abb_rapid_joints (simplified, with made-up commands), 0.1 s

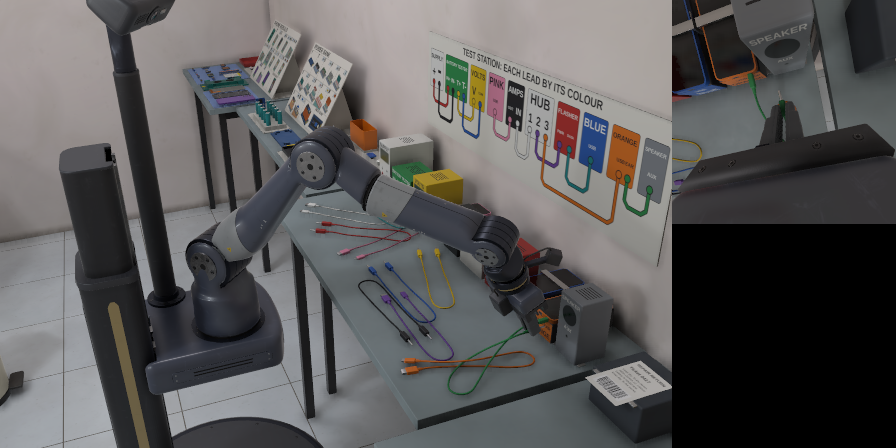R joints 45 51 53 22 61 -57, 566 -406 882, 42 3 -91, 6 -100 0, 8. Torso joints 385. Base. Camera -89 -1303 1638, 27 85 -45, 95 -32 -4
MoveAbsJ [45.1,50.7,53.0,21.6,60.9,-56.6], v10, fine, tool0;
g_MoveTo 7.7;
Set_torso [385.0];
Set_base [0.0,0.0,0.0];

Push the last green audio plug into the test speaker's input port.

MoveAbsJ [44.3,55.3,47.3,20.4,60.4,-52.9], v300, fine, tool0;
g_MoveTo 0.0;
Set_base [0.2,-0.1,0.0];
